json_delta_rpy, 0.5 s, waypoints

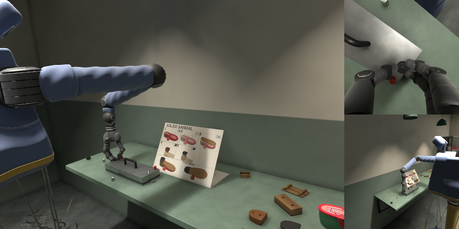R 631 46 74, 0 -1 -100, -43 90 -1, 18, tips 0 -21 175, 15 19 177, -15 20 177. Base. Camera -291 -1168 620, 77 61 -20, 60 -79 -8

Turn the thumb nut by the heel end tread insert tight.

{"arm": {"position": {"x": -3.1, "y": -0.4, "z": -0.3}, "rotation": {"roll": -0.2, "pitch": 0.0, "yaw": -57.1}, "grip": 0.02, "thumb": {"thumb_x": 0.0, "thumb_y": 22.5, "thumb_z": -10.0}, "index": {"index_x": 0.0, "index_y": -17.1, "index_z": -7.0}, "middle": {"middle_x": 0.0, "middle_y": -14.8, "middle_z": -5.7}}}
